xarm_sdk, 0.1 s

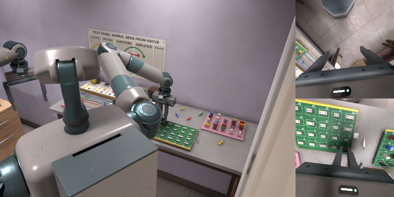R 370 -598 41, 0 -1 -100, 89 46 0, 19. L 623 30 254, 0 0 -100, 0 100 0, 128. Base. Camera -440 150 837, 68 -53 -51, -61 -80 2
right.set_servo_cartesian([369.7, -597.7, 40.6, 179.9, 0.5, 117.2])
right.set_gripper_position(124)
left.set_servo_cartesian([622.8, 29.6, 253.8, 180.0, -0.1, 180.0])
left.set_gripper_position(850)
base.move(0.0, 0.0, 0.0)

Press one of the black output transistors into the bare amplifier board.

right.set_servo_cartesian([369.3, -596.6, 39.6, 179.8, -0.1, 117.1])
right.set_gripper_position(217)
left.set_servo_cartesian([623.6, 28.5, 253.7, 179.9, -0.2, 180.0])
